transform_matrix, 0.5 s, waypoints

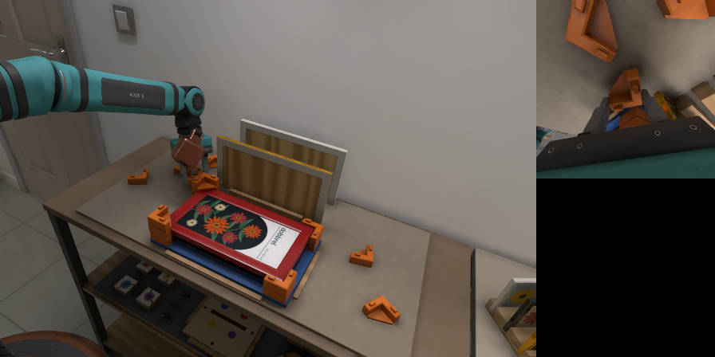R 668 -142 51, -19 -22 -96, 78 -62 -1, 53. Camera -10 -648 645, 76 31 -57, 42 -90 8
matrix: 0.593 0.782 -0.191 0.668 0.750 -0.623 -0.224 -0.142 -0.294 -0.011 -0.956 0.051; gripper: 0.053

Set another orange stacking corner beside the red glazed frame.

matrix: 0.279 0.947 -0.157 0.612 0.919 -0.311 -0.241 -0.173 -0.277 -0.078 -0.958 0.157; gripper: 0.043
